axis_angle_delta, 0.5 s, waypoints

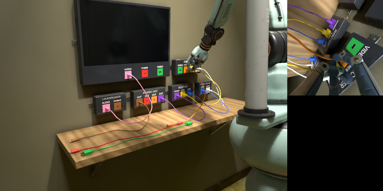R 514 -157 1044, 58 0 -81, 81 0 58, 14, tips 0 28 102, 8 -3 140, -8 -2 141. Base. Camera -368 763 1171, 81 -54 -22, -56 -83 -1

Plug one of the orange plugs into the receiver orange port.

position: 0.3 -0.2 -0.1; rotation: -0.38 -0.79 0.49 0.1; gripper: 1.5; thumb: 0.0 0.0 0.0; index: -1.6 0.0 -0.9; middle: 1.7 0.0 -1.0
base: 0.0 0.0 0.0
